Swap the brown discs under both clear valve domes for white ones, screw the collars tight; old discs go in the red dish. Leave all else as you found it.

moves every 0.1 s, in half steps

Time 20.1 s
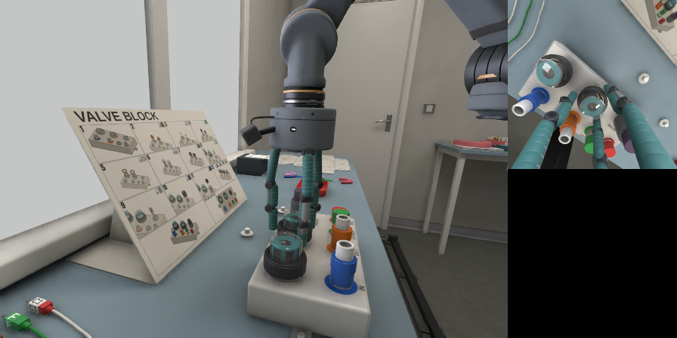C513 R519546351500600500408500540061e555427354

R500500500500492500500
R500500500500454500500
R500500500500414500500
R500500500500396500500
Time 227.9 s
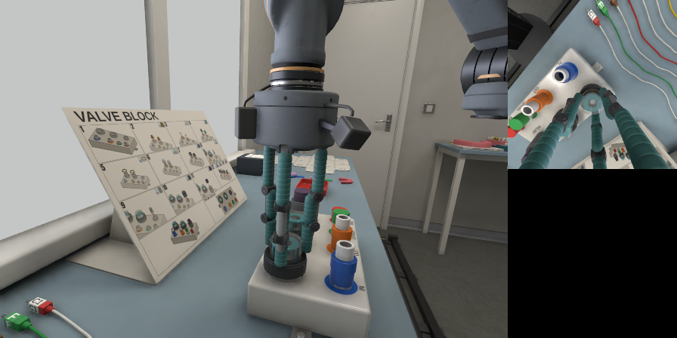C513 R512542330500600500469500405043e555431344

R500502500498468498500
R500502500500464500500
R500502500500466500500
R500502500498466500500
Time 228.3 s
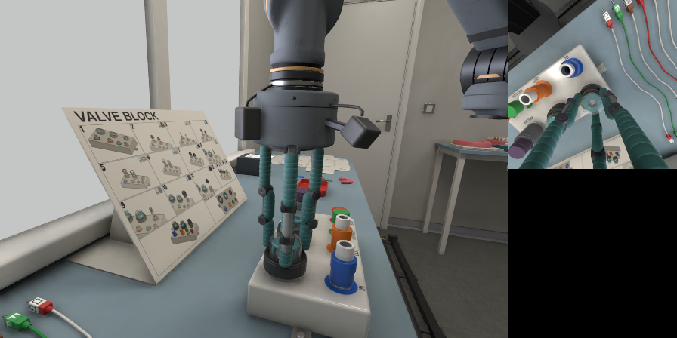C513 R512542330500600500489500401043e555431344

R500502500498468500500
R500502500500478500500
hold
hold
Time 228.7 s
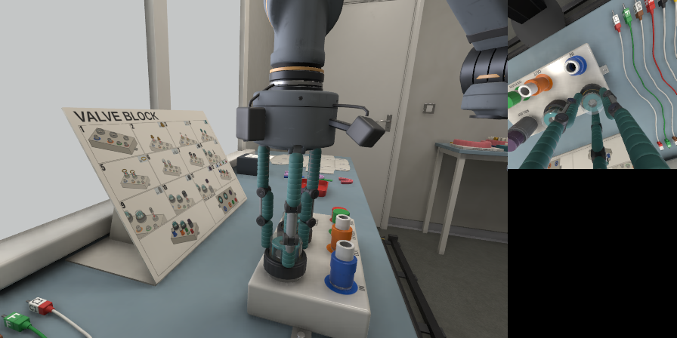C513 R512542330500600500499500400043e555431345

R500502500500488500500
R500502500500480500500
R500502500500476500500
R500502500500478500500
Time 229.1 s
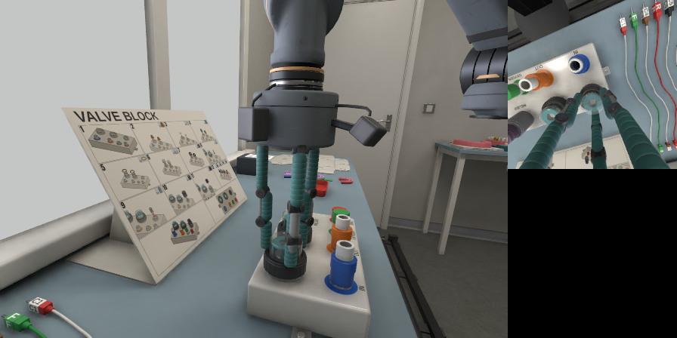C513 R512542330500600500510500401043e555431345

R500502500498478500500
R500502500498478500500
R500502498498478500500
R500502498498480500500
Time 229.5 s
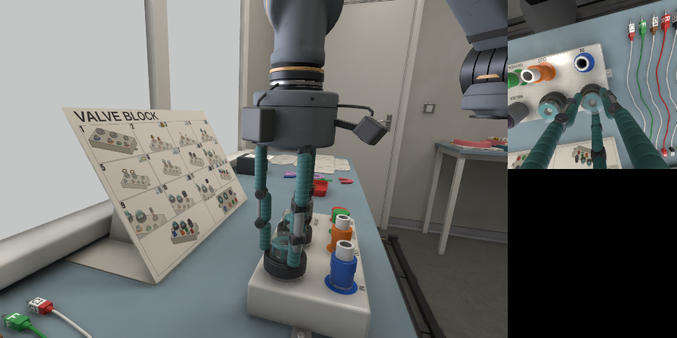C513 R512542330500600500524500403043e555431345

R500502498498486500500
hold
hold
R500502500498490500500
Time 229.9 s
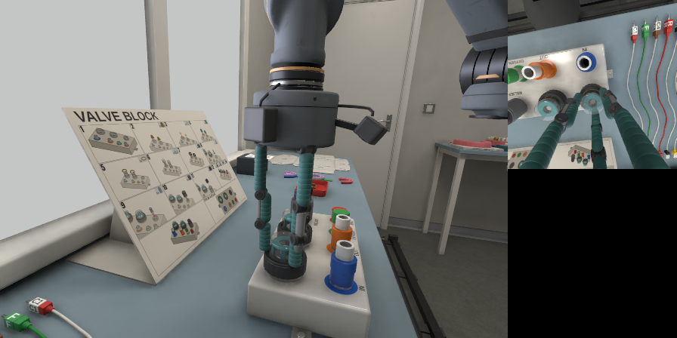C513 R512542330500600500528500404043e555431345

R500502500498482500500
R500502498498480500500
R500502498500480500500
R500502498498480498500
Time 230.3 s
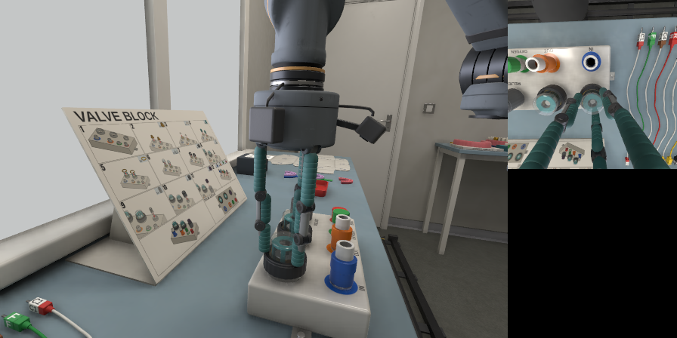C513 R512542330499600501542501409043e555432345

R500502500498482498500
R500502500500482500500
R500502498500482500500
R500502500498488500500
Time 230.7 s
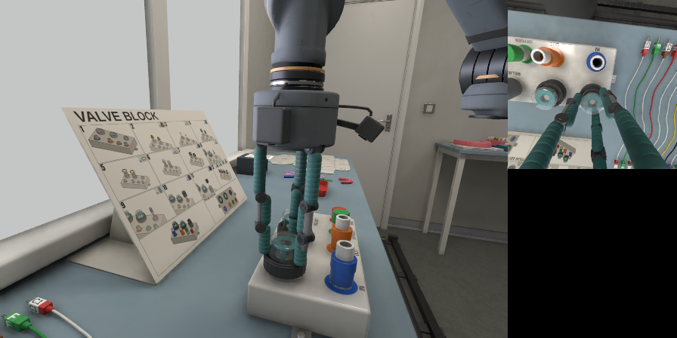C513 R512542330499600501553501415043e555432345

hold
hold
hold
R500502498500502498525
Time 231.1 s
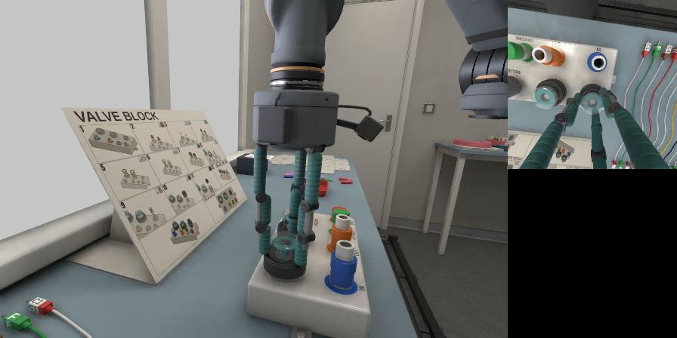C513 R512542330500600500554500416043e555432345

hold
hold
hold
hold
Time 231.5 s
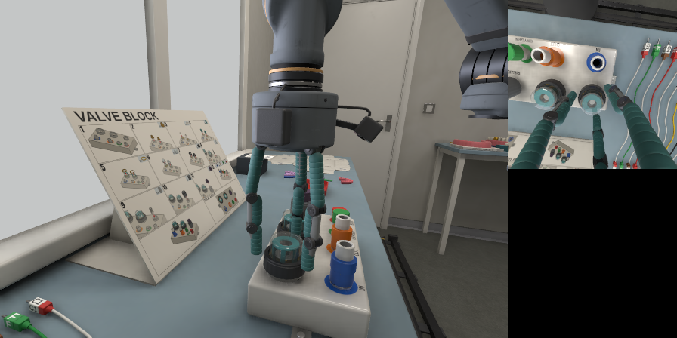C513 R512542330500600500554500416068e555432345

hold
R500506500
R500514500
R500520500
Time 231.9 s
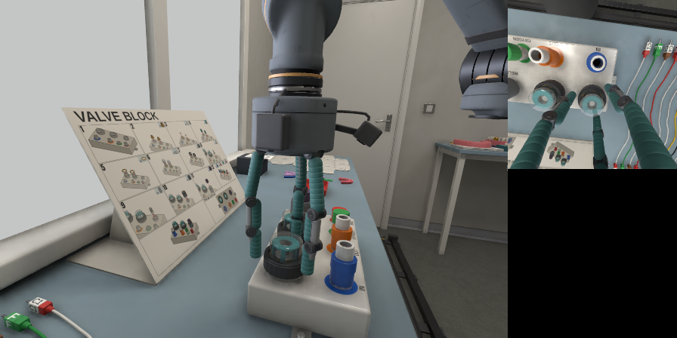C513 R512544330500600500554500416068e554433345

R500520500e498514504
R500516500
hold
hold
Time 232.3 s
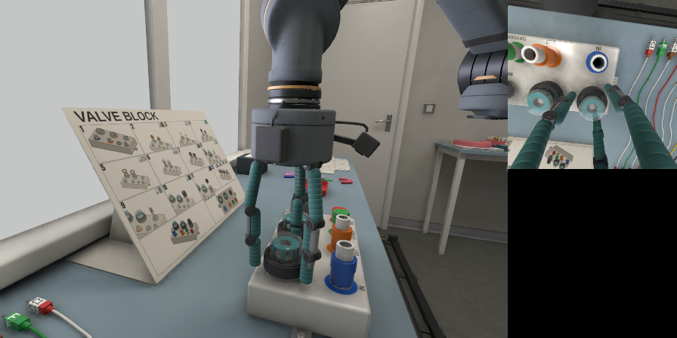C513 R512547330500600500554500416068e554435345

R500500500
hold
R500500502500500500480
hold
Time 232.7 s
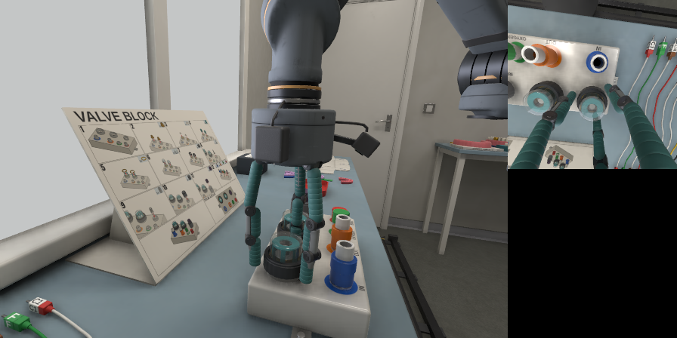C513 R512547330500600500554500416066e554435345

hold
hold
hold
hold
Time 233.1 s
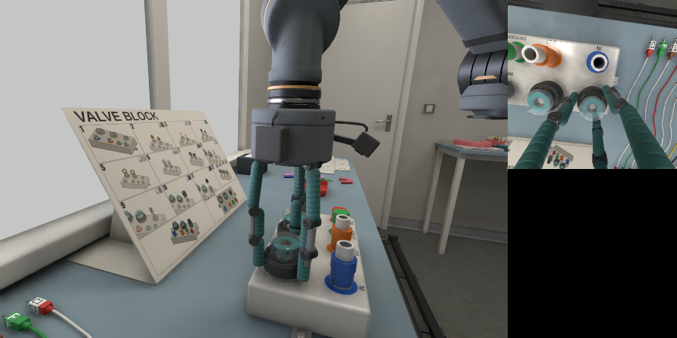C513 R512547330500600500554500416058e554435345

R500500500500482500500
R500500500500448500500
R500500500498424500500
R500500500498416500500
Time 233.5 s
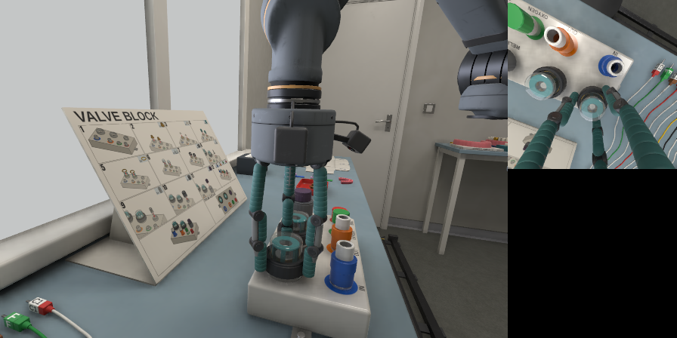C513 R512547330500600500583500444057e554435345

R500500500498434500500
R500502500498468500500
hold
hold
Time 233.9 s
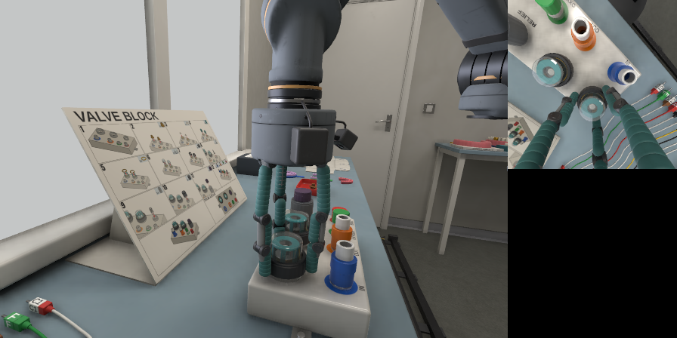C513 R512546330500600501593500463057e554435345

R500502500498544500500
R500502500500588500500
R500502500500606500500
R500500500500606502500
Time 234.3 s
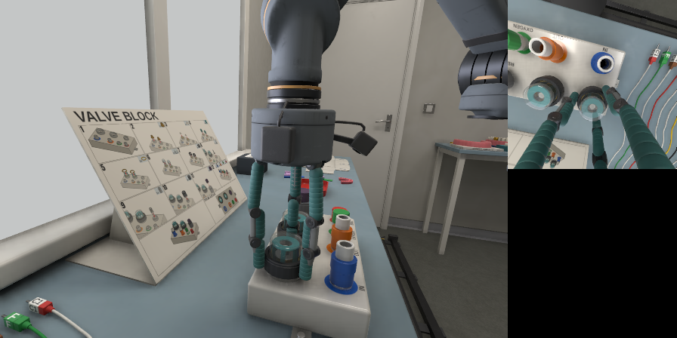C513 R512547330500600500555500417057e553435345

R500500500500604502500
R500500500502598500500
R500500500502562500500
hold
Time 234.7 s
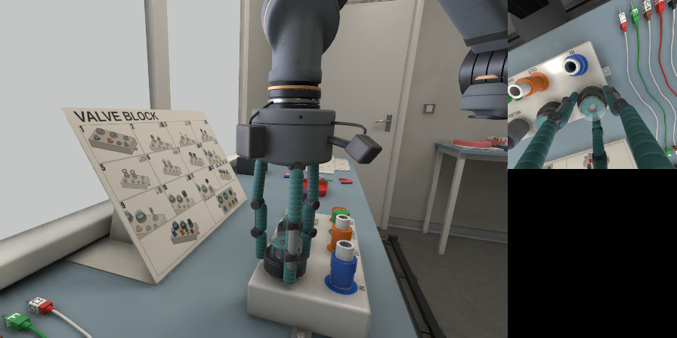C513 R512547330500600499504499400057e553434345

R500500500502506500500
hold
hold
R500500500502490500500
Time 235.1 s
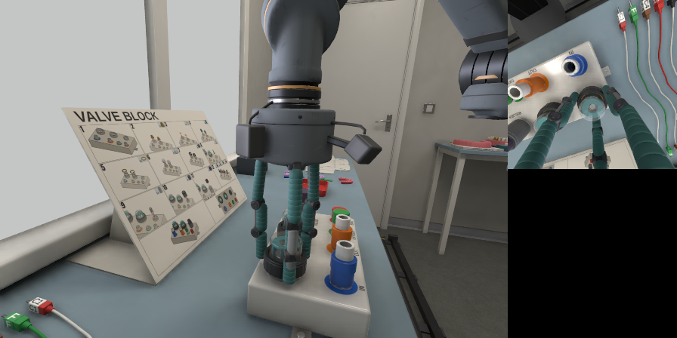C513 R512547330500600499504499400057e553434345

R500500500500478500500
R500500500500480500500
hold
hold
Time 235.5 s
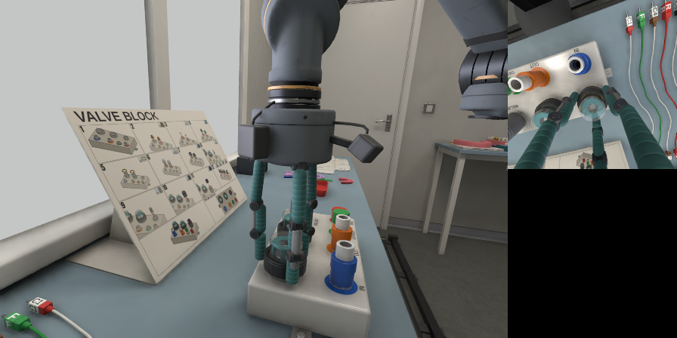C513 R512547330500600500514500401057e553434345

R500500498500500500510
R500500500500500500509
R500500500
hold
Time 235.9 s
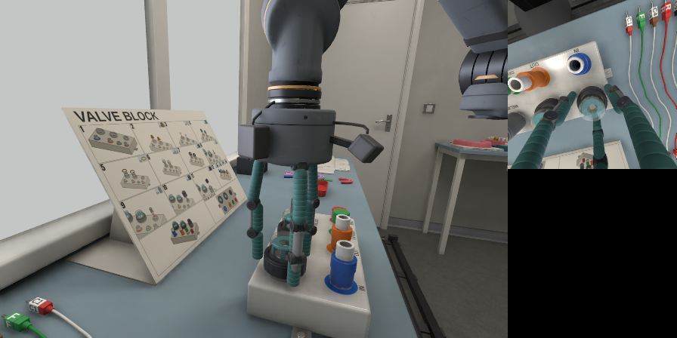C513 R512547330500600500514500401066e553434345

R500498500
R500492500
R500484500
R500478500
